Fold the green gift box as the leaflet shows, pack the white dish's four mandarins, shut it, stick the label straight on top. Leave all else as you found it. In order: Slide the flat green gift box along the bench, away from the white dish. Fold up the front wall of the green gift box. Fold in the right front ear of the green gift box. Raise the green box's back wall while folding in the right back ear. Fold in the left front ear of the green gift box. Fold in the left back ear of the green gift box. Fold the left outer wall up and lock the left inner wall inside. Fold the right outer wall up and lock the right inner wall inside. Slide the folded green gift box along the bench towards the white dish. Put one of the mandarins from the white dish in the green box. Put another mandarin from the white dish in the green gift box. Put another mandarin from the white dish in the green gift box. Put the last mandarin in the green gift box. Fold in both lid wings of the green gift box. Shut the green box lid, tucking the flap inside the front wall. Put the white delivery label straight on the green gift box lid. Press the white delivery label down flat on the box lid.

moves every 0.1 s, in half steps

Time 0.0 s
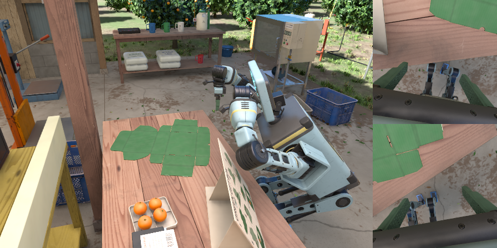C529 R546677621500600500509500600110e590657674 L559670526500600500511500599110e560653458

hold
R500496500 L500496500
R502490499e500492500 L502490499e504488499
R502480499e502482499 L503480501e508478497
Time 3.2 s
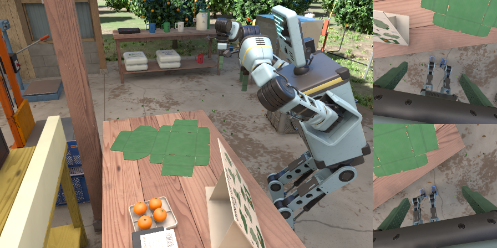C529 R546612621500600500509500600110e597594667 L560605526499600500510500599110e573589459

R497466499e503462498 L498466501e506460498
R499476498e504468499 L498476501e506466498
R500486500499500498500e504478499 L498484501e503480498
R498496501 L499494498e499492503
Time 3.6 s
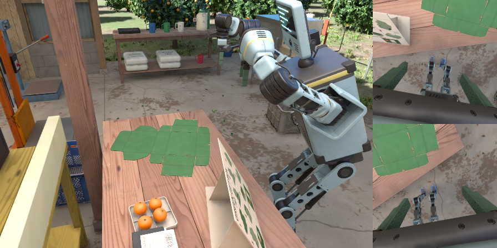C529 R546608621500600500509500600110e598587667 L559601526499600500511500599110e574582459

hold
L500498500500500500500
L500498500
hold
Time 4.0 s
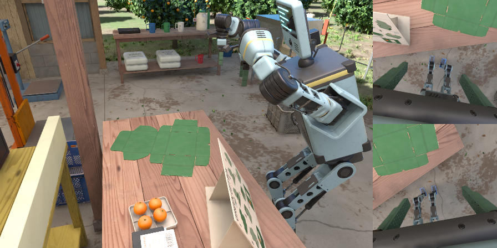C529 R546608621500600500509500600110e598587667 L559601526499600500511500599110e574582459

hold
B501499501
B503496503
B505491506
B508487508
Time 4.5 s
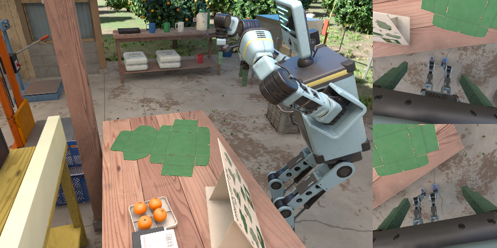C529 R545607621500600500508500600110e596587668 L558601526499600500510500600110e574582460

B511483511
B513479514
B515476517
B517473518
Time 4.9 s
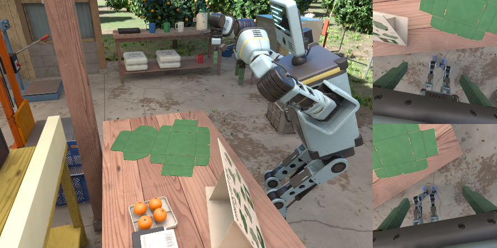C529 R537607626500600500504500600110e587587674 L555601531499600500506500600110e573582465

B519470520
B521468522
B522466524
B523464525
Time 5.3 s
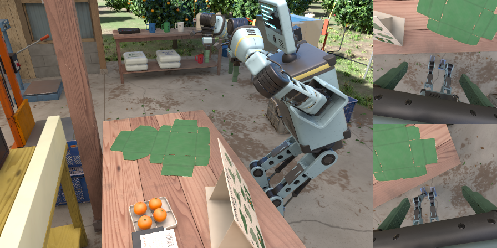C529 R525607632500600500498500600110e571587683 L549601539499600500499500600110e571582474

B524463525
B525462525
B525462526
B524463526
